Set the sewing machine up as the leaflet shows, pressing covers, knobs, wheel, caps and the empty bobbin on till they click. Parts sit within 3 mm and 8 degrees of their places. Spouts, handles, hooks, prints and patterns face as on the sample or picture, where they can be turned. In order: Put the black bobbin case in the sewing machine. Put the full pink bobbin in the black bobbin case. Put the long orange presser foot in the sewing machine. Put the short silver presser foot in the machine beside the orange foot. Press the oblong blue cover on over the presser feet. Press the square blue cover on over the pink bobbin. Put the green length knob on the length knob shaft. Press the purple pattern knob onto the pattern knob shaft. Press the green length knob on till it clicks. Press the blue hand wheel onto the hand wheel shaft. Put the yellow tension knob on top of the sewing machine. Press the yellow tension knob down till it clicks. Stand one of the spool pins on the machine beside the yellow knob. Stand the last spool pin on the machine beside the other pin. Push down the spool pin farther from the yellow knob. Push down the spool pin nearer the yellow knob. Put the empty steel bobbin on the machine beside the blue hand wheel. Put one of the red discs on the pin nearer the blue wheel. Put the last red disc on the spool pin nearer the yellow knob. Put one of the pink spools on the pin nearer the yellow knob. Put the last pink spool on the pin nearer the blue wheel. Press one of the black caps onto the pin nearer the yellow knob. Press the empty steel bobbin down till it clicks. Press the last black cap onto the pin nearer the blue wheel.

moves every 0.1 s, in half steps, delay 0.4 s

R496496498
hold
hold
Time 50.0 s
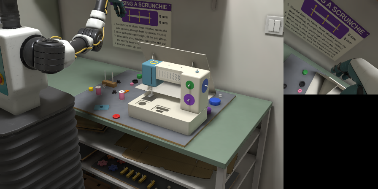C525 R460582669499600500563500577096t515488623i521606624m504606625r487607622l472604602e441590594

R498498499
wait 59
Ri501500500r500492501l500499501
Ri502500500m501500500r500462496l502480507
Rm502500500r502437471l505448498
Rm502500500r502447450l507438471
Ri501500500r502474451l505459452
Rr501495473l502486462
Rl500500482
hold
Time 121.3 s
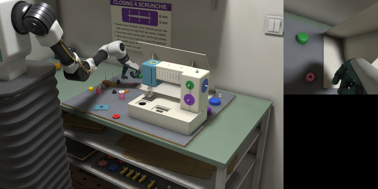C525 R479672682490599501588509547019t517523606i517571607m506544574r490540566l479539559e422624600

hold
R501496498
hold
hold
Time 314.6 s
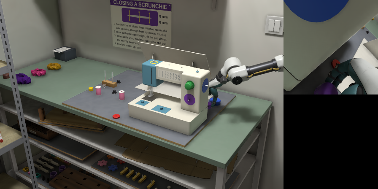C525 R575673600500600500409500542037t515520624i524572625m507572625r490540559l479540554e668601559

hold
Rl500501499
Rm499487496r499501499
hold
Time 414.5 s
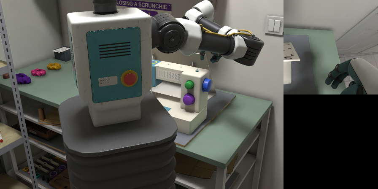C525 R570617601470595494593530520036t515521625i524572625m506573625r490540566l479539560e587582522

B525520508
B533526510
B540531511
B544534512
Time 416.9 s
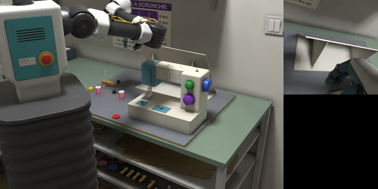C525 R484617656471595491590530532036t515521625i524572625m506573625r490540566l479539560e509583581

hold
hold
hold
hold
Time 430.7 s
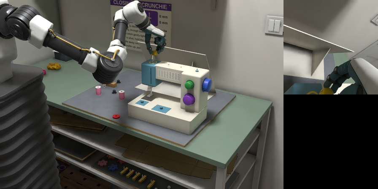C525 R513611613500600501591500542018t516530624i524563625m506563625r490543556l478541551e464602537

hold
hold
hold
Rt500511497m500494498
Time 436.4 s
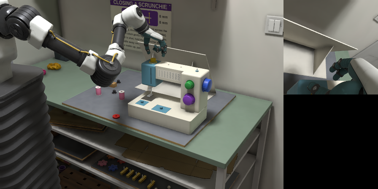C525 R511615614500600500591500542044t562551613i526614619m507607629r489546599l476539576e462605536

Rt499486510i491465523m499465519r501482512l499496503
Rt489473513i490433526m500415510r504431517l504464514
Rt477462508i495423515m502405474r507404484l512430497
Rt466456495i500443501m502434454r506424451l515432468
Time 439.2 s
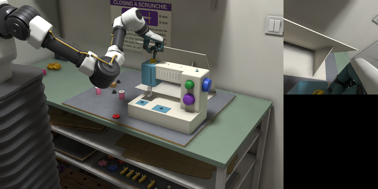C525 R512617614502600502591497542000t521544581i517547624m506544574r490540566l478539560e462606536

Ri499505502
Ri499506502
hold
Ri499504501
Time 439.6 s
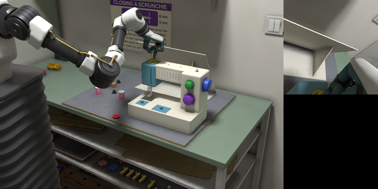C525 R512617614502600502591497542000t521544581i517547624m506544574r490540566l478539560e461606536

hold
hold
Ri499505501
hold
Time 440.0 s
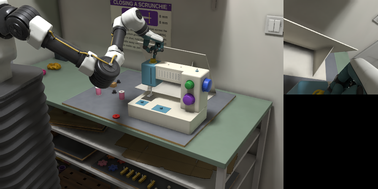C525 R512617614502600502591497542000t521544581i517548624m506544574r490540566l478539560e461606536

hold
Ri500499500
Ri500498500
Ri501496499
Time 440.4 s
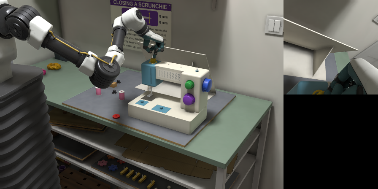C525 R512617614502600502591497542000t521544581i517548624m506544574r490540566l478539560e462606536

Ri501496499
Ri500498499
Ri500497499
Ri501496498
Ri501496498
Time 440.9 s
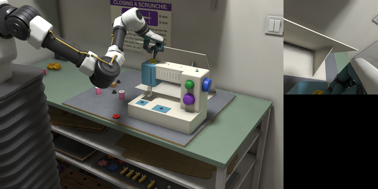C525 R512617614502600502591497542000t521544581i517547624m506544574r490540566l478539560e461606536

Ri501496498
hold
Ri500498499
hold
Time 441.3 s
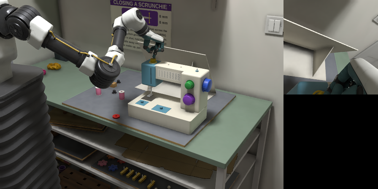C525 R512618614502600502591497542000t521544581i518544623m506544574r490540566l478539560e461606536

hold
Ri499503502
R497496501i499506503
Ri499507503
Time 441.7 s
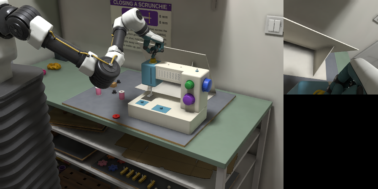C525 R512618614502600501591498542000t521544581i519540621m506544574r490540566l478539560e461606536

Ri499507503
Ri499507503
hold
Ri499506502
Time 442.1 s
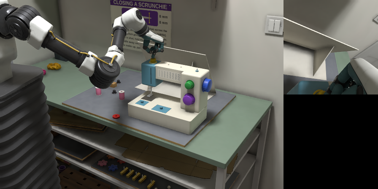C525 R512618614502600501591497542000t521544581i518542622m506544574r490540566l478539560e461606536

Ri498506502
Ri498506502
Ri498507502
R496490500499500502500
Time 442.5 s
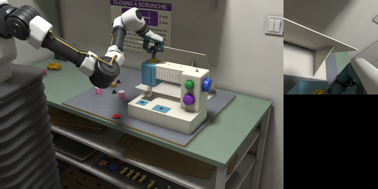C525 R512617614502600502591497542000t521544581i518546624m506544574r490540566l478539560e461606536

R494478499496500503500
R491466500496498503500i499504501
R489464499496498503500i500499500
R491474500i500497499
R494486499
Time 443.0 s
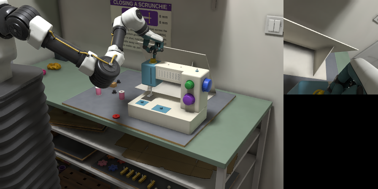C525 R512617614501600501591498542000t521544581i517550625m506544574r490540566l478539560e462606536

hold
R498496499
hold
hold
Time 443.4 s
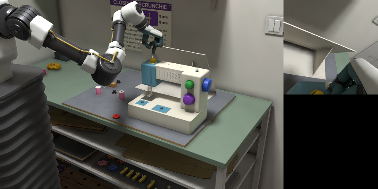C525 R511612614500600499590500543000t521544581i517549625m506544574r490540566l478539560e463604538

hold
hold
Ri500501501
Rt499500512i498513503
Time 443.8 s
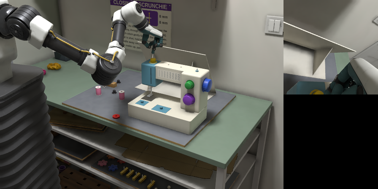C525 R511612614500600499590500543000t521544581i517548625m506544574r490540566l478539560e463604539

Rt497486535i498533504
Rt495459542i498543502
Rt495447529i500540498l501500500
Rt497461510i500528495
Rt499480499i500516496
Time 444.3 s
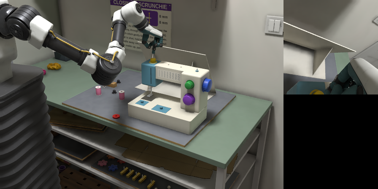C525 R511612614500600499590500543000t520543595i516560628m506544574r490540566l478539560e463604539

Rt500492498
hold
hold
R496496503t500501500i500499500
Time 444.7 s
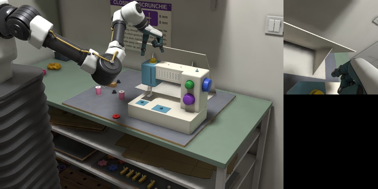C525 R511612614500600499590500543064t515493625i515601625m506544574r490540566l478539560e463604539

R492498516502494501500t500511501i500488501
R486502535504486500500t500515501i500488501
R475510559506476501500t500514498i500485495
R466522577508468502500t499511492i500486487
R457536588508462502500t500513484i501487483
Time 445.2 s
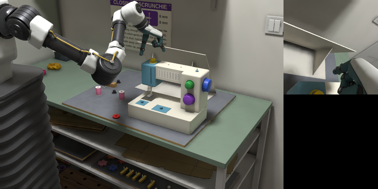C525 R511612614500600499590500543071t516488623i515605624m506544574r490540566l479539560e463604539

R451550590505462503500t500510485i501490488
R447558586503464504500t501511490i501490495
R444560582502466505500t501511496i501490499
R439562578502466505500t501510499i501489500
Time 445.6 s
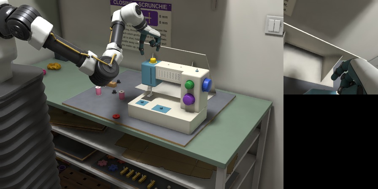C525 R507614623499600503584500555043t516506622i515584620m506544574r490540566l479539560e458609547

R438562575503468504500t501509500i501495500
R433564572501468503500t501506500i501496500
R431562572501468503500t500501500i500499500
R428558570502468501500t500496498i501494498m500500499r500500499l500501499
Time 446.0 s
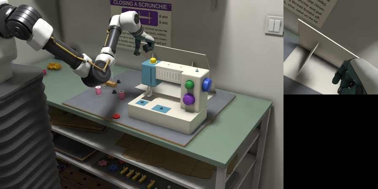C525 R498625640495600504568500573022t516520607i517571608m506544574r490540566l479539560e448617561

R424556568503468499500t500498500i500499500m501500500r500499500l500501500
R419552568503468499500t500501499i500498499r500499500
R417548569503468499500t500507498i500496498m500500498r500500498l501500499
R417544569504468497500t500501500i500499500m499500500r500501500l501500500
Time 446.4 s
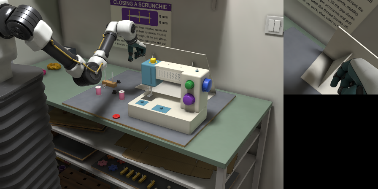C525 R486637655492600503551501586010t517529607i518565608m506544574r490540566l479539560e437621571

R413544568504468495500t500503499i500497499m500500499r500501499l500500499
R413538568505468494500t500500501i499503501m500500502r500500501l500500501
R410538566505468494500r500500501
R409532563506468492500
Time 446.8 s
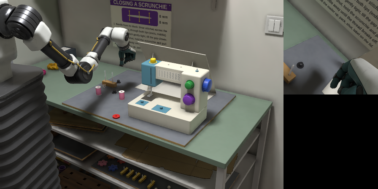C525 R471648668491600503531500595009t517529606i518562607m507544574r490540565l478540559e427622580

R412530556506470492500
R429522544504476491500i500501501
R447516533503484493500
R470508517502490496500
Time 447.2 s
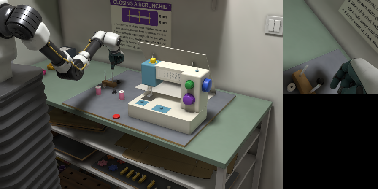C525 R456657681494600503511497599007t517531606i518562607m506544574r490540565l479539559e416621589

R489500506503496499500
hold
R499496497
hold
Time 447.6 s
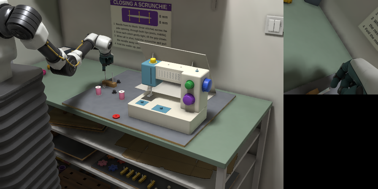C525 R441662691499600505493494600008t517531606i518564608m506544575r490540566l479539560e408618595

hold
hold
hold
R497496496
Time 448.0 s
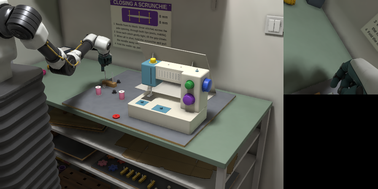C525 R441663692499600506492494599008t517531606i518564608m506544575r490540566l479539560e408618595

hold
hold
hold
hold
hold
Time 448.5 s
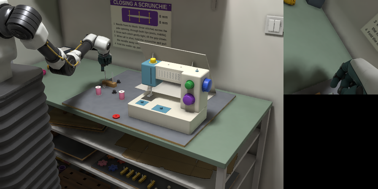C525 R441663691499600506492494599008t517531606i518564608m506544575r490540566l479539560e408618595

hold
hold
hold
hold
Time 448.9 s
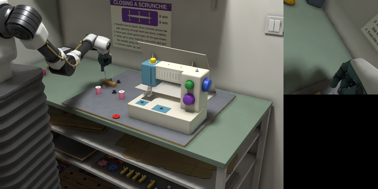C525 R441663691499600506492494599008t517531606i518564608m506544575r490540566l479539560e408618595

hold
hold
hold
hold
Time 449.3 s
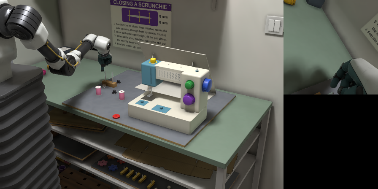C525 R441663691499600506492494599008t517531606i518564608m506544575r490540566l479539560e408618595

hold
hold
hold
hold
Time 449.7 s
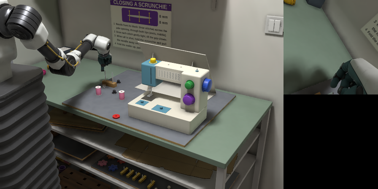C525 R441663691499600506492494599008t517531606i518564608m506544575r490540566l479539560e408618595

hold
hold
hold
hold
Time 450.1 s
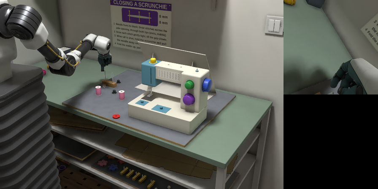C525 R441663691499600506492494599008t517531606i518564608m506544575r490540566l479539560e408618595

hold
hold
hold
R505510504
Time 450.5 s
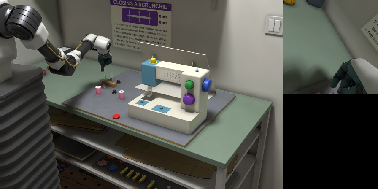C525 R441663691499600506492494599008t517531606i518564608m506544575r490540566l479539560e408618595

R510524511
R515536516501500498500
R513538515
R508534511
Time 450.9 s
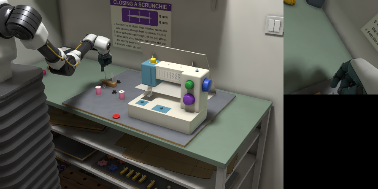C525 R441663691499600506492494599008t517531606i518564608m506544575r490540566l479539560e408618595

R505530504
R499524502
R496522498
R496512498
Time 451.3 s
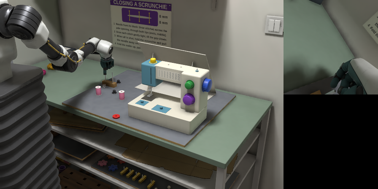C525 R444671695499600506492494599008t517531606i518564608m506544575r490540566l479539560e411614598

hold
R498498499
hold
hold
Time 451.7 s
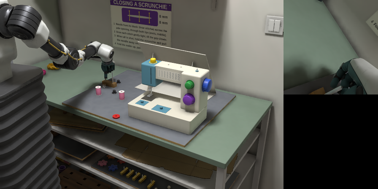C525 R444676695499600506492493599008t517531606i518564608m506544575r490540566l479539560e412613599

hold
hold
hold
hold
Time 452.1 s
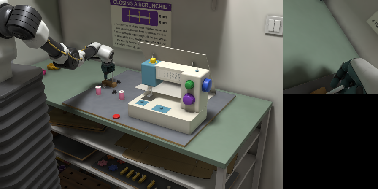C525 R444676695499600507492493599008t517531606i518564608m506544575r490540566l479539560e412612599

hold
R498496499t500504501i500495500
hold
Rt500504500i500495499
Ri501494500
Rt500502500
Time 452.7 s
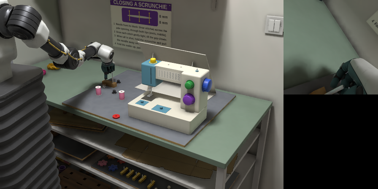C525 R444676695499600507492493599008t517531606i518564608m506544575r490540566l479539560e412612599

Ri500495500
Rt500498500i500499499
Rt500500498i500498498m500500498r500500499l500500499
Rm500500497r500500497l500500498
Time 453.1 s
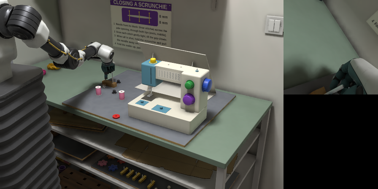C525 R444676695499600507492493599001t517535606i518558608m506544574r490540566l479539560e412612599

Rt501502499i501497499m500500497l500500497
R498494499i500498500m500500497r500500497
R496484498m500500497r500501498l501500498
R496474498t500502500r500501498
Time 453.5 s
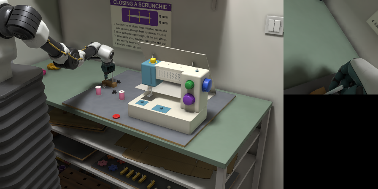C525 R444676695499600507492493599000t517535606i519554607m506544573r490540565l478539559e412612599

R497466496i501498499m500500498
R495464496l500501499
R491458491t500502499i500497499
R484454486
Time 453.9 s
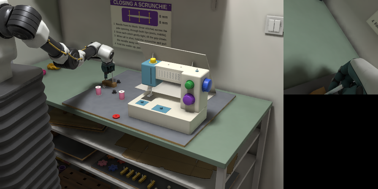C525 R444675695499600507492493599000t518535606i519553608m506544570r490540562l478540556e412612599

R483452483
R485460484
R489474490
hold
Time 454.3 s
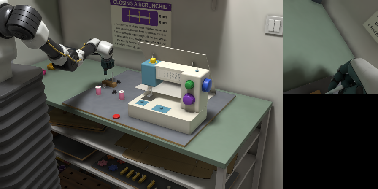C525 R444669694499600507492493599000t517536606i519553608m506544568r490541561l479540555e411615598

hold
hold
hold
hold
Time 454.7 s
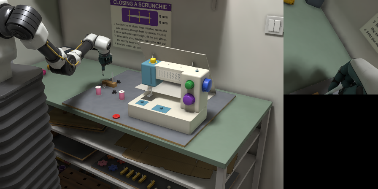C525 R441662692499600507492493599000t517536606i519553608m507544568r490541561l479540555e408618595

hold
hold
R513490482499498502500
R528482464496494505500
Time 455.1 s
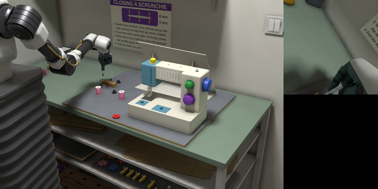C525 R441662692499600507492493599000t517536606i519553608m507544568r490541561l479540555e408618595

R553470443495490506500
R570460436495486506500
R585452432497486505500
R591446437498488504500
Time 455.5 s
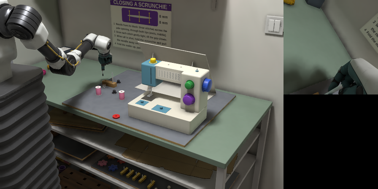C525 R442662691499600506492493599000t517536606i519553608m507544568r490541561l479540555e409618594

R593442442499490502500
R593438447
R592436446501494498500
R590436445
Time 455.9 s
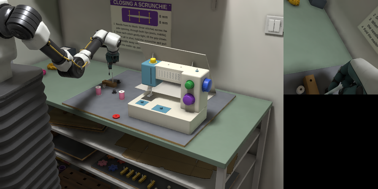C525 R454656680495600503484496599000t517536606i519553608m507544568r490541561l479540555e421619588

R591434443501496498500
R591432443503498499500
R587432441504498497500
R585432436504500497500
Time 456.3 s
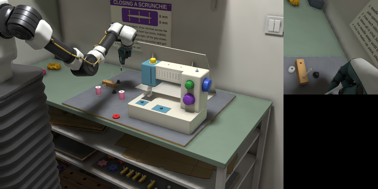C525 R472645669494600503479496598000t517536606i519553608m507544568r490541561l479540555e436615583

R582434433504500497500
R579434431504502497500
R577438426
R575438420504502497500
